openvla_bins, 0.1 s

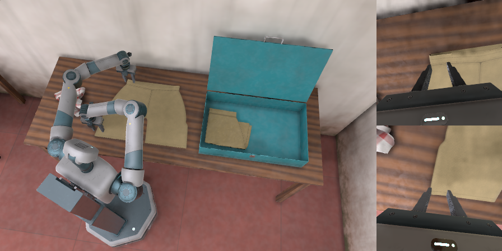R -600 26 1906, -1 42 91, 99 13 -6, 50. L -425 -328 2074, -1 42 91, 99 13 -5, 50. Base. Camera 2601, 1 -42 -91

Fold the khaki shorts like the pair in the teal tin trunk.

128 131 133 128 128 128 100 128 130 133 128 128 128 100 128 128 128
